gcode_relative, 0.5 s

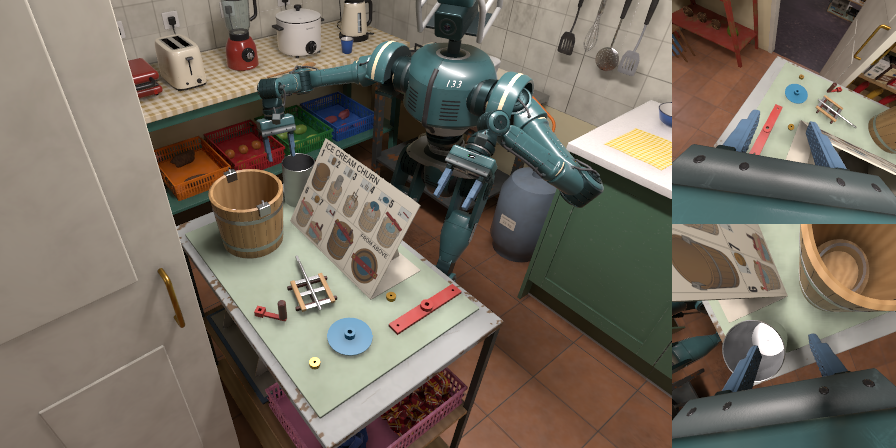R 459 -339 1025, 13 25 -96, 90 -43 1, 67. L 481 266 1146, 77 -2 -64, -1 -100 1, 65. Base. Camera 1368 623 1835, -60 -48 -64, -63 78 0

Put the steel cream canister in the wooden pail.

T1 G91 G1 X-2.7 Y-0.4 Z-25.5 A-0.5 B0.6 C-0.2 S51.7
